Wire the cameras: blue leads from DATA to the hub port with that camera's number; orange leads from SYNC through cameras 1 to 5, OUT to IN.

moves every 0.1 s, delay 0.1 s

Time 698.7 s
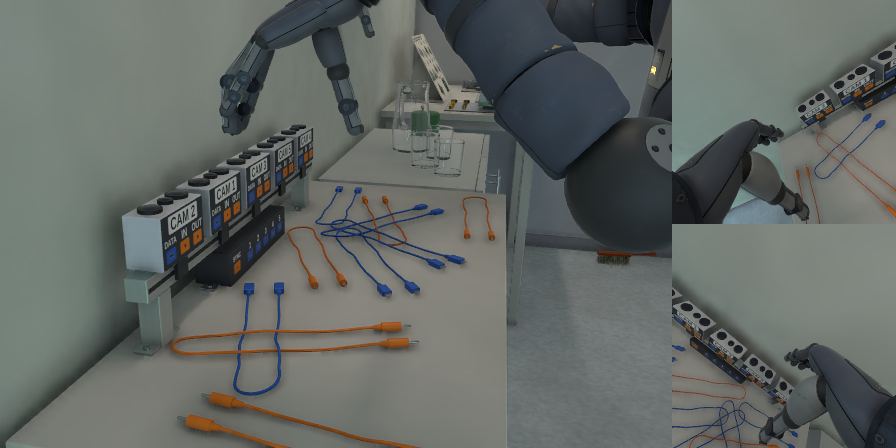C518 R501509539500600500401500513096t515488623i521606624m504606625r487607622l472604602e574505583 L492527415500600500599500487096t515512623i521394624m504394625r487393622l472396602e555529362

hold
R504501500500498500500 L503500501500502500500
R509503499500494500500 L508500501500506500500
R517506498500489500500 L515499502500511500500
R525508496500485500500 L522498504500515500500
R529510495500484500500 L526499505500516500500
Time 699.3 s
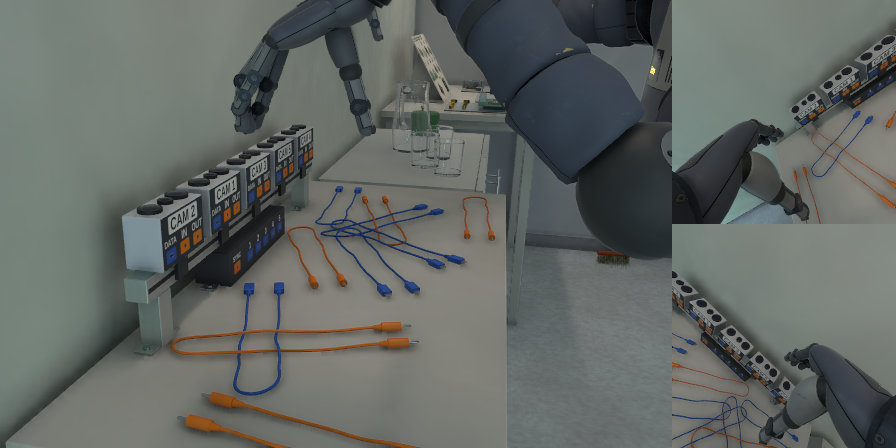C518 R508511538500600500400500499096t515488623i521606624m504606625r487607622l472604602e579507587 L498527416500600500596500472096t515512623i521394624m504394625r487393622l472396602e558530360

R529510496500484500500 L525499504500516500500
R523508497500487500500 L520500503500514500500
R515505498499490500500 L513500502500510500500
R507503498499494499500 L506500501501506499500
R502501499 L502500501
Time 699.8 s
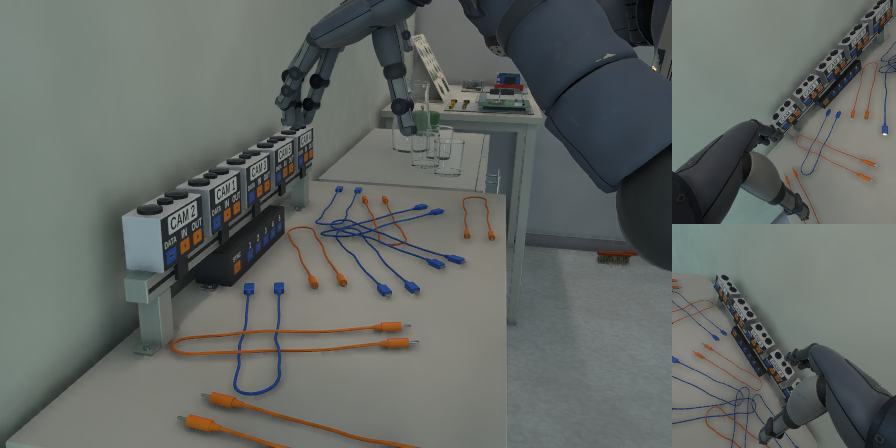C518 R518515537500600500403500478096t515488623i521606624m504606625r487607622l472604602e587510592 L507527418500600500588500452096t515512623i521394624m504394625r487393622l472396602e562531356

L500500500500500500500
R500499500500500500500
hold
B505500497
B518500488
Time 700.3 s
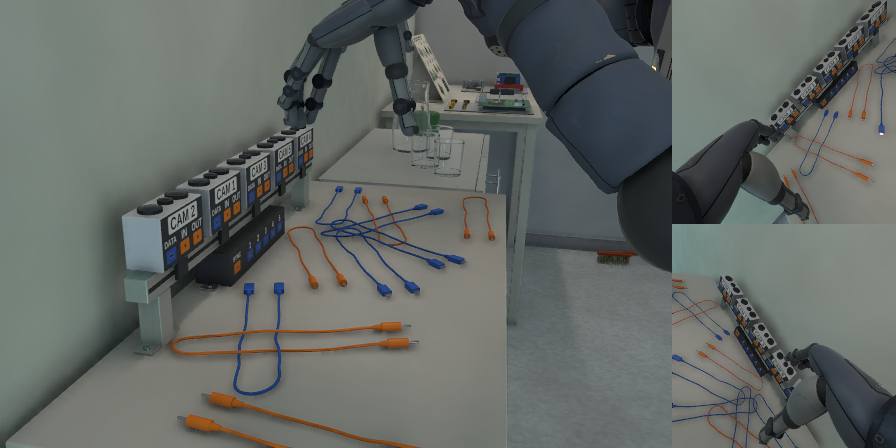C518 R518514537500600500403500477096t515488623i521606624m504606625r487607622l472604602e587510592 L507526418499600500588501452096t515512623i521394624m504394625r487393622l472396602e561531356

B534499478
R494504503 B545499471
L493503504 B546499471
L497501502 B539499476
B524500484
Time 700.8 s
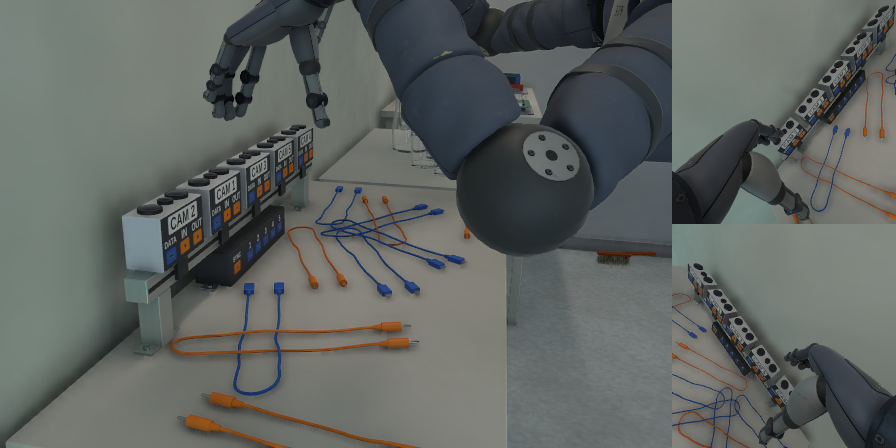C518 R503516553501600499401501487096t515488623i521606624m504606625r487607622l472604602e579510600 L481528435500600500583500444096t515512623i521394624m504394625r487393622l472396602e531531368

hold
R508495496
L508497496
R501499499
hold
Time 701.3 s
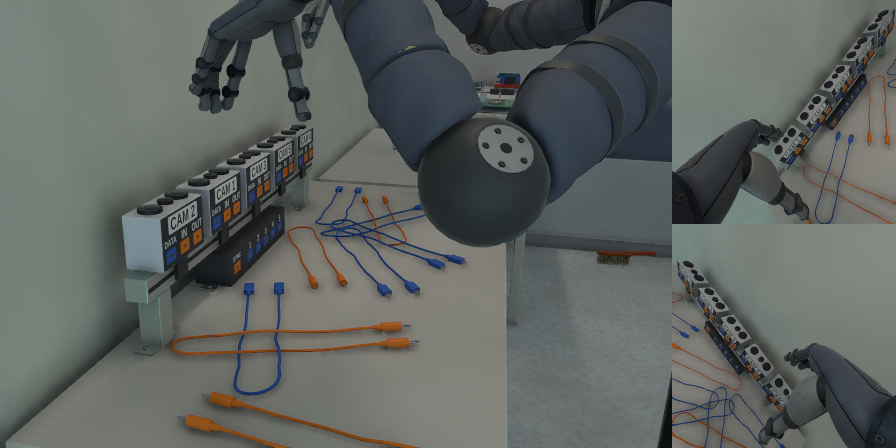C518 R504514553499600500401499487096t515488623i521606624m504606625r487607622l472604602e578510601 L481526436499600500582501443096t515512623i521394624m504394625r487393622l472396602e529531369

hold
hold
hold
hold
hold
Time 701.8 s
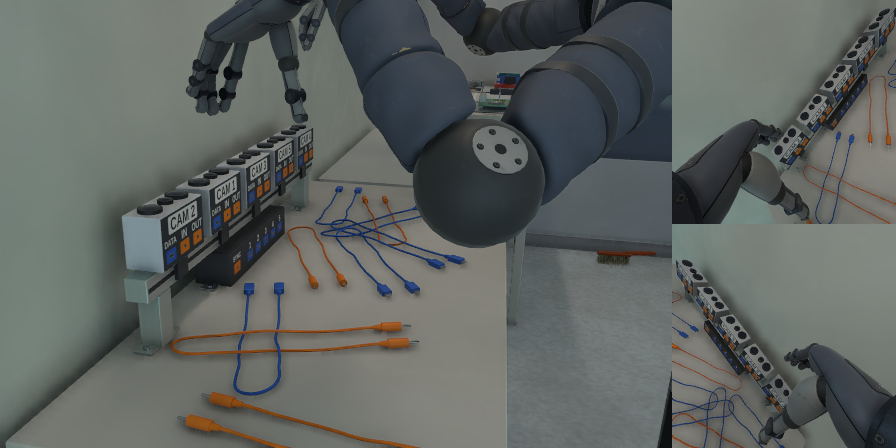C518 R504514553500600500401500487096t515488623i521606624m504606625r487607622l472604602e578510601 L481526436500600500582501443096t515512623i521394624m504394625r487393622l472396602e529531369

hold
Li498500500m500512501r500507501l500501500
Li496500500m500543488r500533498l502518507
Li495500500m501558464r502561474l505549500
Lm502541455r502553453l507561474
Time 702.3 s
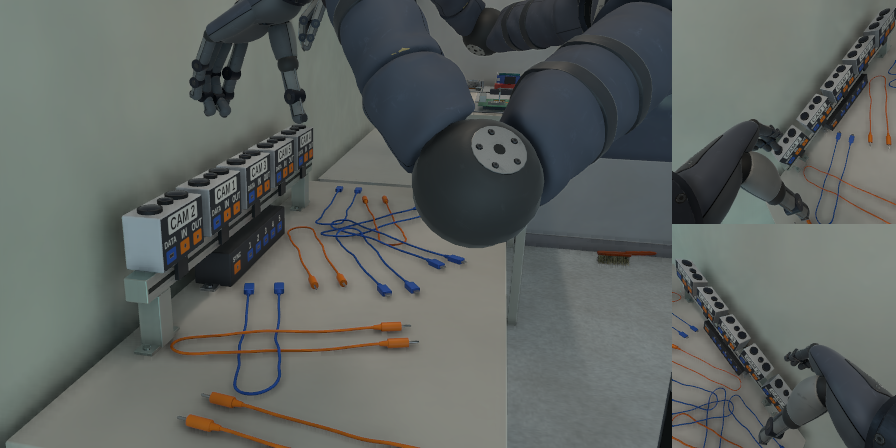C518 R503515553500600500401500487096t515488623i521606624m504606625r487607622l472604602e578510601 L480527436500600500582500443080t515512623i517394624m505439611r486433616l474420609e529531369

Li498500500m502517467r504527453l505542452
Lm501504487l503514463
Lm500502493r500501492l500500482
Lr500500498l500499496
Rm500499500 Lm500500497r500500498l500499497
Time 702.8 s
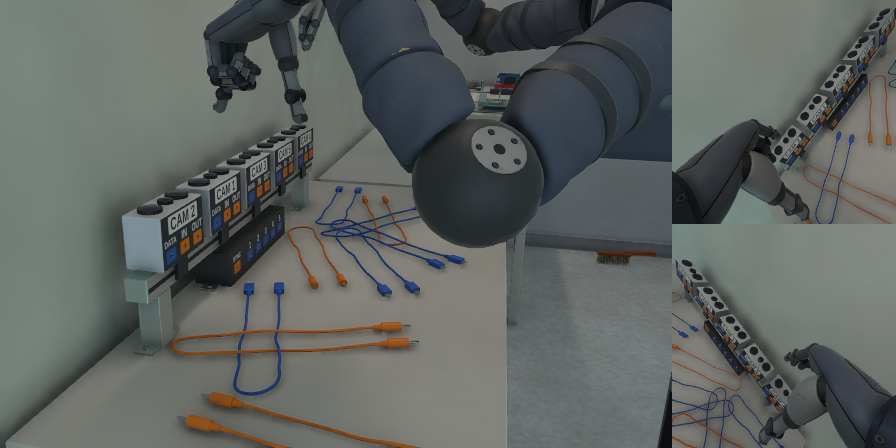C518 R503515553500600500401500487096t515488623i521606624m504606625r487607622l472604602e578510601 L480527436500600500582500443072t515512623i515394624m506457575r490460570l478462561e529531369

Ri498500500m500488501r500494501l500499500 Lr500500498
Ri496500500m500457488r500467498l502482507 Lr500500498
Ri495500500m501443464r502439474l505451500 Lr500500498
Rm502459455r502447453l507439474
Ri498500500m502483467r504473453l505459452
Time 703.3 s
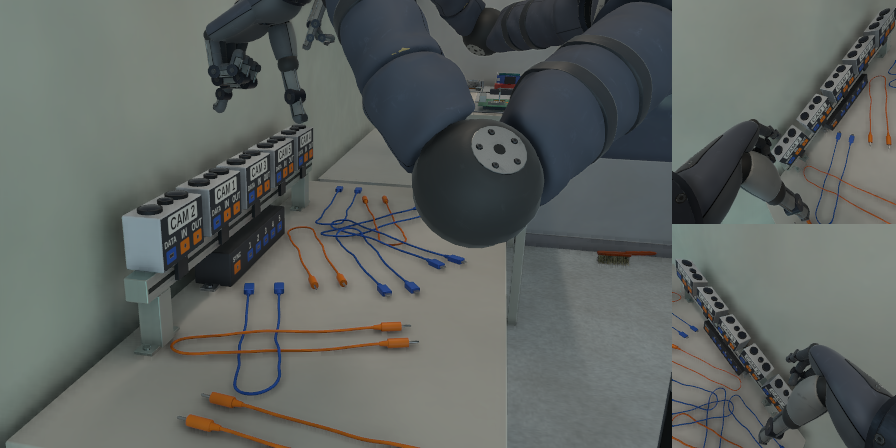C518 R503515553500600500401500487073t515488623i516604624m505548591r489545595l476552600e578510601 L480527436500600500582500443072t515512623i515394624m506456574r490460566l478461560e529531369

Rm501496487l503486463
Rm500498493r500499492l500500483
Rr500500498
Rm500500497r500500498l500501497
R501501498498500500500r500500498
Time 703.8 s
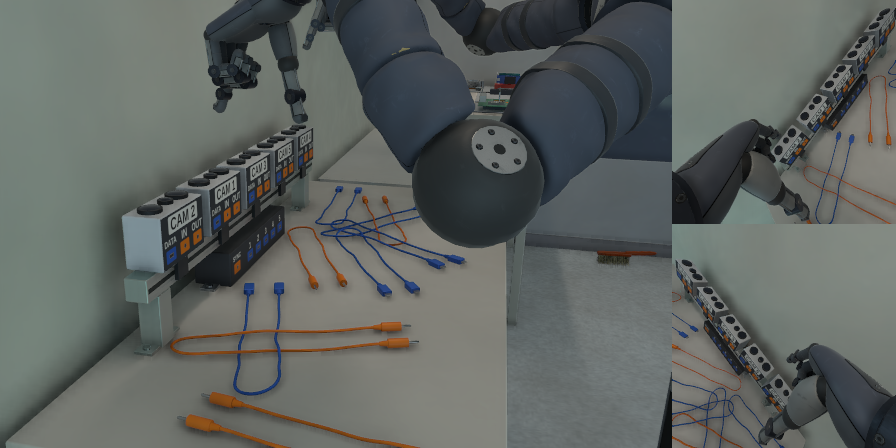C518 R503515553500600500401500487072t515488623i515606624m506544575r490540569l478539561e578510601 L480527436500600500582500443072t515512623i515394624m506456574r490460566l478461560e529531369

R501503494496499499500r500500498
R502504489493499498500r500500498
R503506483490499497500l501500500e501502500
R505507479486499496500e505502502
R507506475483499495500e506505502
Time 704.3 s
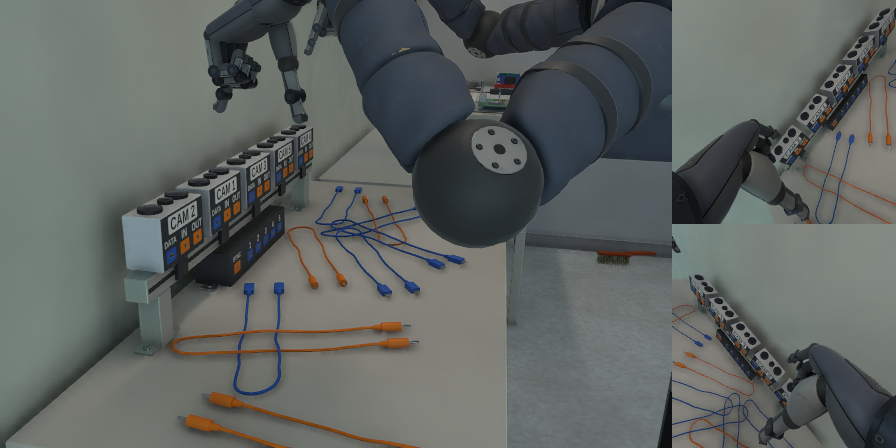C518 R505517546505599484401502486072t515488623i515606624m506544574r490540566l479539560e579512601 L480527436500600500582500443072t515512623i515394624m506456574r490460566l478461560e529531369

R509506471479499494500e506507501
R511504467476500492500e506508501
R513501465473501489500e506507501
R515497464470502487500e508509501
R515493465467503484500e510510502
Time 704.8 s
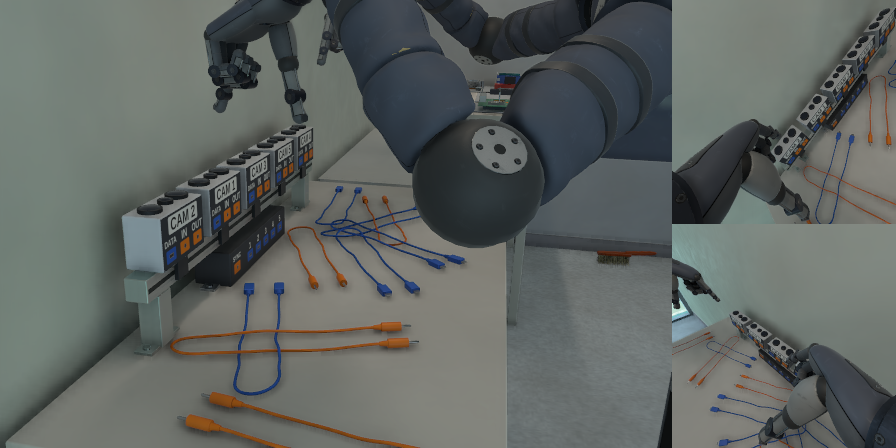C518 R512518526520580443402512483072t515488623i515606624m506544574r490540566l479539560e582516602 L480527436500600500582500443072t515512623i515394624m506456574r490460566l478461560e529531369

R515487466464504481500e511511502
R514481470462506477500e510509501
R511476475461507474500e511509501
R506473482460508470500e512511501
R500471490458509466500e513511501
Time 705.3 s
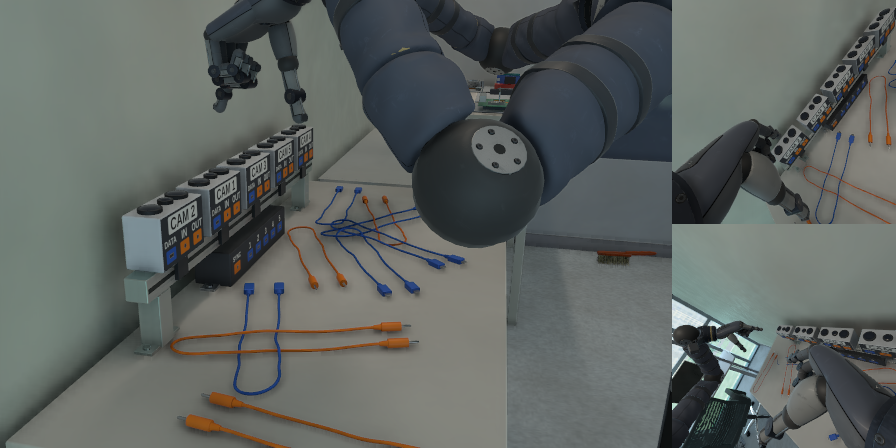C518 R519504510531512406412541476072t515488623i515606624m506544574r490540566l479539560e588521603 L480527436500600500582500443072t515512623i515394624m506456574r490460566l478461560e529531369

R493470500458510463500e514510501
R486469510458511461500e515507502
R480470519458512459500e515503503
R475477527458512457500e515503503
R470488533458512456500e514501503
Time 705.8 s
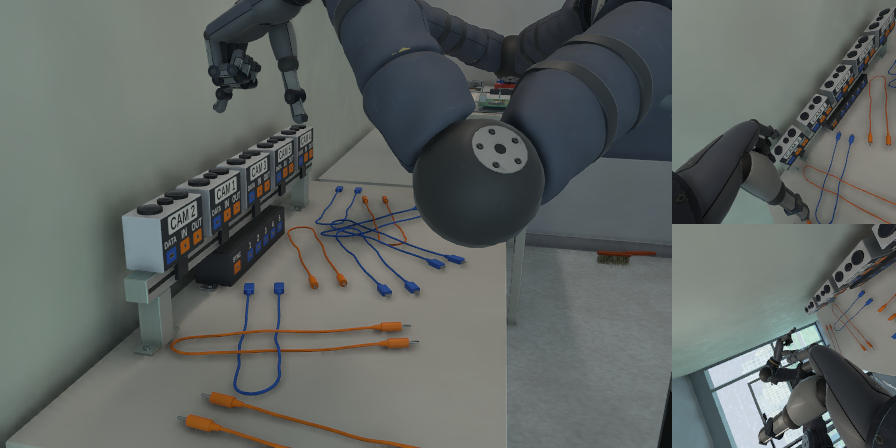C518 R508486518488432428447566447072t515488623i515606624m506544574r490540566l479539560e595524604 L480527436500600500582500443072t515512623i515394624m506456574r490460566l478461560e529531369

R468501538458512455500e514499503
R469516540458511453500e515499503
R472530540458511453500e514499502
R477542537459512453500
R484552533461512453500
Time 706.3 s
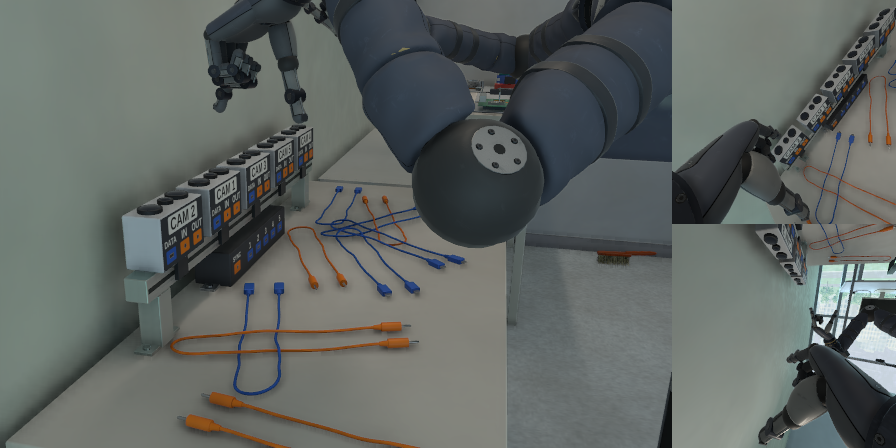C518 R490497541417444493481540410072t515488623i515606624m506544574r490540566l479539560e603523605 L480527436500600500582500443072t515512623i515394624m506456574r490460566l478461560e529531369

R492559528463512453500
R502564522465512454500
R512566516466513456500
R521565510469513457500
R528561504472513459500
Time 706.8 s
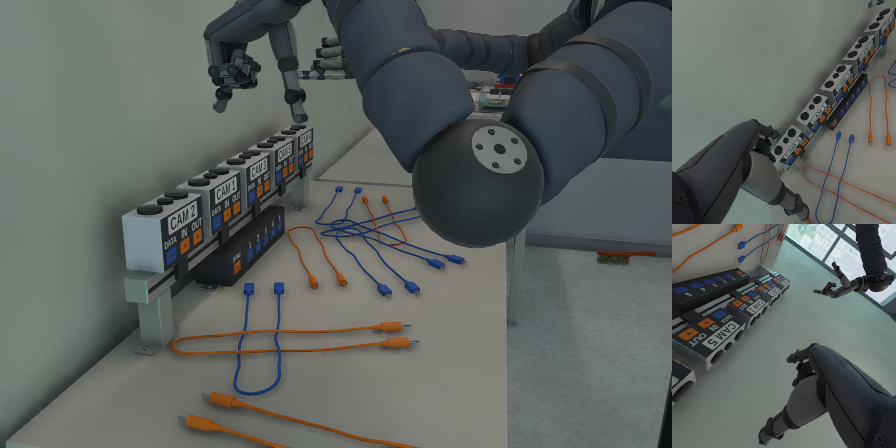C518 R492534553408531524473495404072t515488623i515606624m506544574r490540566l479539560e609522607 L480527436500600500582500443072t515512623i515394624m506456574r490460566l478461560e529531369

R533555500475513460500
R537549496477512462500
R540542494480511465500e508498501
R541535492483510468500
R539528491486509471500
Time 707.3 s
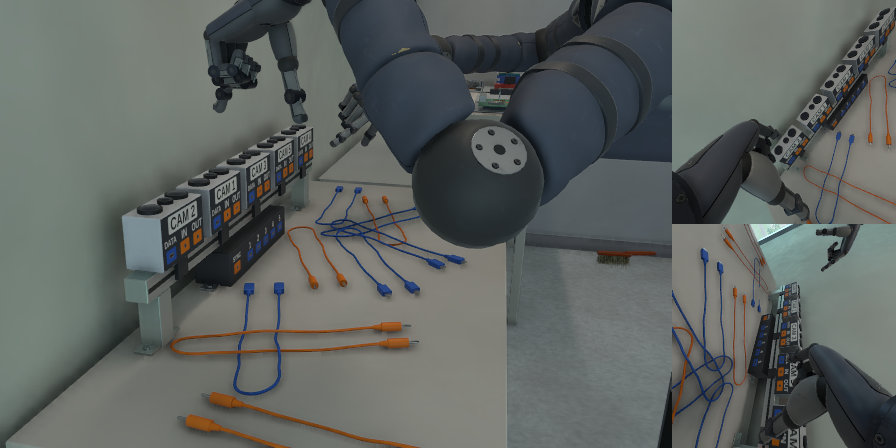C518 R514562550455588515446486417072t515488623i515606624m506544574r490540566l479539560e614519607 L480527436500600500582500443072t515512623i515394624m506456574r490460566l478461560e528531369

R536521491488508474500
R532516491490507478500
R527512492492506481500
R522509494494504485500
R517505496496503489500
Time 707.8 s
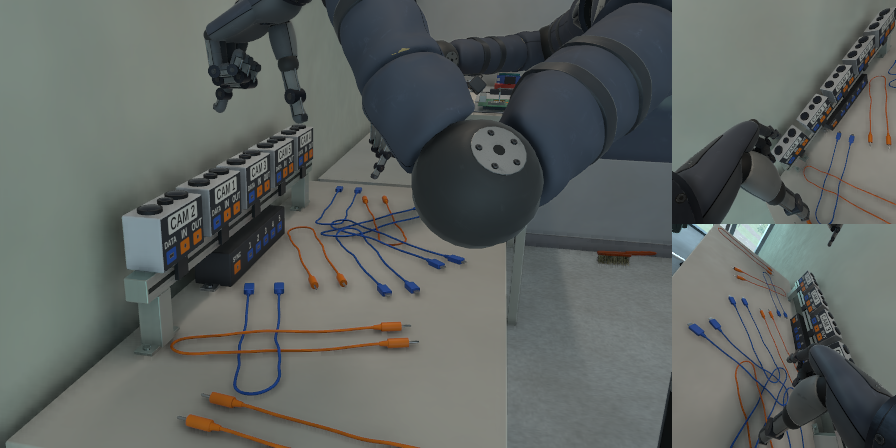C518 R532571546493600502432497426072t515488623i515606624m506544574r490540566l479539560e616518608 L480527436500600500582500443072t515512623i515394624m506456574r490460566l478461560e528531369

R511503498498502493500
R505501499499501496500
hold
hold
hold
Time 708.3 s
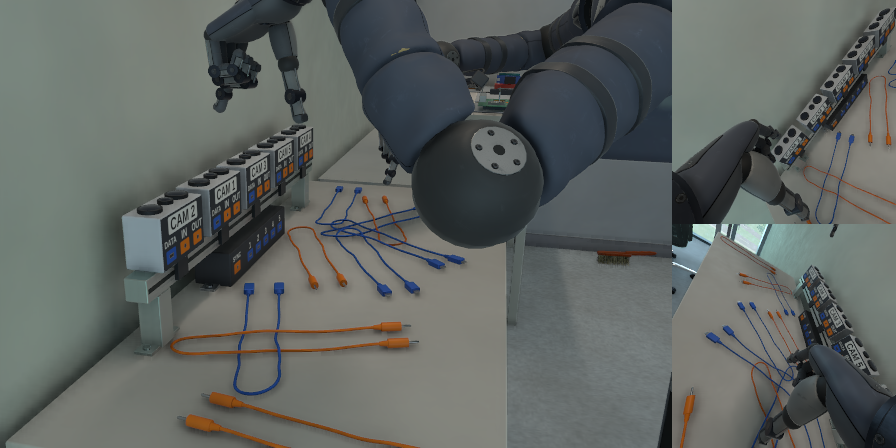C518 R535571545500600500431500428072t515488623i515606624m506544574r490540566l479539560e616517608 L480527436500600500582500443072t515512623i515394624m506456574r490460566l478461560e528531369

R500500500
R500500499500499501500t500508502i500492502 L503501501501499500500t500492502i500508502
R499499497501498501500t500512502i500489502 L507504503502498499500t500488502i500511502
R498498495502496502500t500511501i500487501 L510510507503496498500t500489501i500513501
R497498492503494503500t500509498i500489494 L512516513504495498500t500491498i500511494
R496497490503494503500t500509493i500490489 L512521518504494498500t500491493i500510489
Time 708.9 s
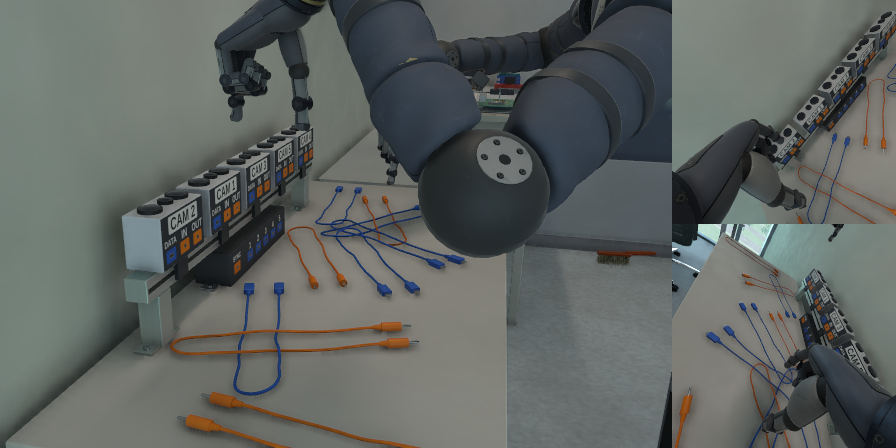C518 R534571543497600502435500424050t515501624i515589624m506544574r490540566l479539560e614519607 L484531439502600504585501448050t515499624i515411624m506456574r490460566l478461560e530534369

R495497488502494503500t500511487i501489483 L511522520504494498500t500489487i501511483
R496497489502494503500t501511485i501490488 L509522520504494498500t501489485i501510488
R496497488502494504500t501511489i501490494 L508523520504495499500t501489489i501510494
R495497488503494504500t501512494i501490499 L508524520504495499500t501488494i501510499
R495497488502494503500i501495500 L508524519504494499500i501505500
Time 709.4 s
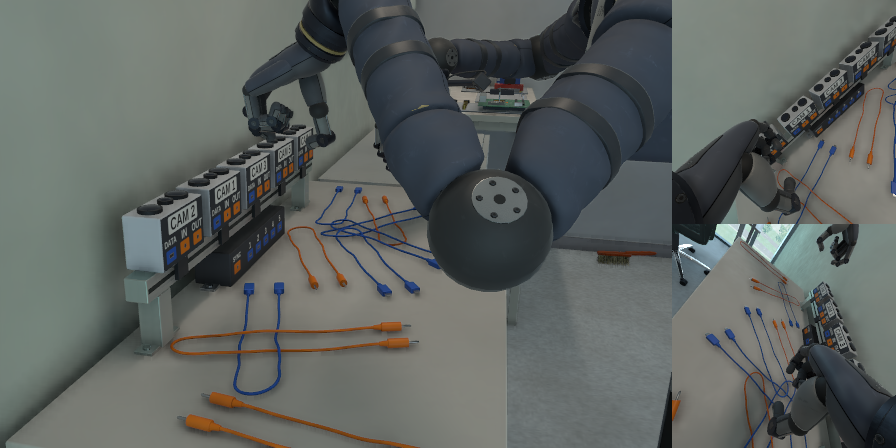C518 R531569537491599506444500417023t517520607i517571608m506544574r490540566l479539560e608524606 L489543450504599512590502457023t517480607i517429608m506456574r490460566l478461560e533543373

R495497489502494503500t500503499i500495500 L507524520505495499500t501491499i501505500
R496497489502495503500i500497500 L506524520504495499500t500500499i500503499
R496496488502495503500 L506525519504495499500t500495497i501510495m500500498r500499498l501500498
R496496488502494503500t500503500 L506525519504495499500t500500501i500502500m501500500r500499500l501500500
R495497488502494504500t501504500 L505525519504495499500t501498501m500500501
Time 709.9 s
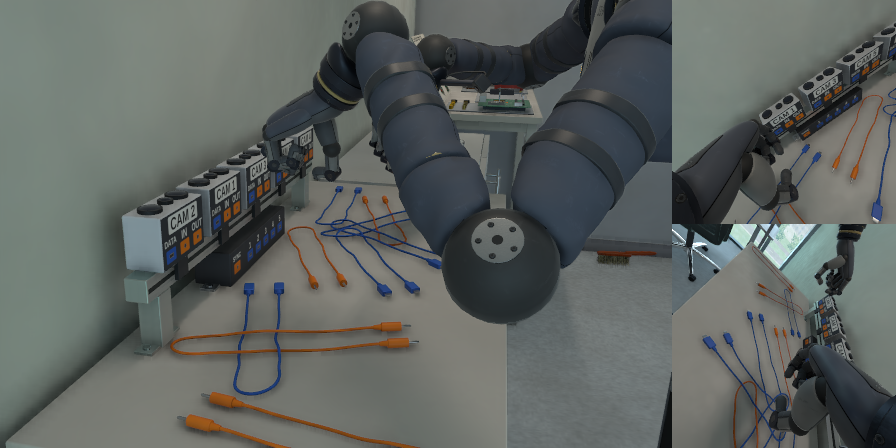C518 R529567531484598508453500412016t517524606i517567608m506544574r490540566l479539560e602528604 L492556461504598520594503466010t517472605i518438605m506456573r490459565l479461559e538552378

R495497488502494504500t500501499i500497499 L505526519504495499500t500498500i500502501m500500501
R496497489501494503500t501506498i502492497m500500498r500500498l500500498 L504526518504495500500t501489495i502511495m500500497r500500497l500499498
R496497488501494503500t500501500i500498499m500500499r500500499l500500499 L504527517504496500500t500499500i500499500m499500500r500501500l500500501
R496497489501495504500t500501501i499503501m500500501 L504527517504496500500t500503502m500500501l500500501
R496497488502495504500r500500501l500500501 L503528516504495500500
